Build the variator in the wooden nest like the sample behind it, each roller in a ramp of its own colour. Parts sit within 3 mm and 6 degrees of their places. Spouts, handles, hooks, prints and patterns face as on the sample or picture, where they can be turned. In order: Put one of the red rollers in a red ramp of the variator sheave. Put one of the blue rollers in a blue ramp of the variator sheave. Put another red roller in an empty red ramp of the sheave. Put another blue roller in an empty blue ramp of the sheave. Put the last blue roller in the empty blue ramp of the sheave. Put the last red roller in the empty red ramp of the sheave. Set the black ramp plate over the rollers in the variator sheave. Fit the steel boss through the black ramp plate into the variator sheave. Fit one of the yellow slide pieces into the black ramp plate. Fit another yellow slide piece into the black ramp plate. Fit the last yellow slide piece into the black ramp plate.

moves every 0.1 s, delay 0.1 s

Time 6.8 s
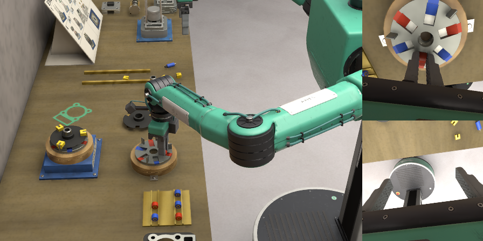C537 R495698642500600500493500600110e541656723 L480760557500600499531501595013e533689483

hold
hold
hold
L501499499
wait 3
L501500499500500500510
L501499499501500500504
Le500498500
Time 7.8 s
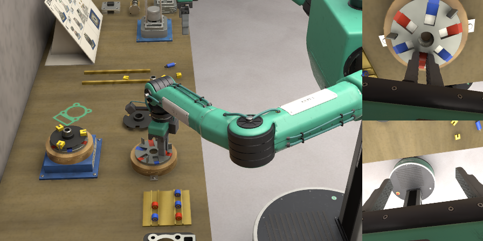C537 R495698643500600500493500600110e541656723 L480761557500600499531500595023e533689483

hold
L501493501
L501487500
L501479499
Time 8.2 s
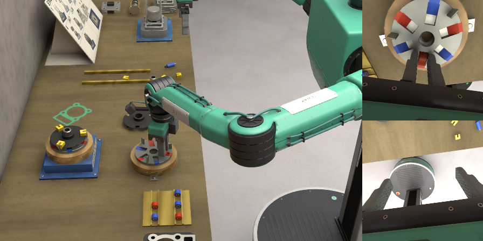C537 R495698642500600500493500600110e541656723 L480759557501600500531500595017e533687482

L502476496500499500500
L505478486500496500500
L509485472500492500509
L513491458500489500500e522493469
